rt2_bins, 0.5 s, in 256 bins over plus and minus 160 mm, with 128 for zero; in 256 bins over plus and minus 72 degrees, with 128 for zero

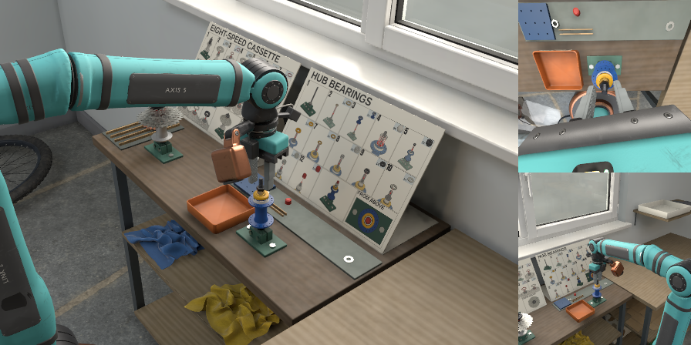R 562 -35 163, 0 0 -100, 26 -97 0, 33. Camera -57 -912 873, 48 69 -54, 82 -58 0

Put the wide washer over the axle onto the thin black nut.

0 161 79 132 128 128 176 180
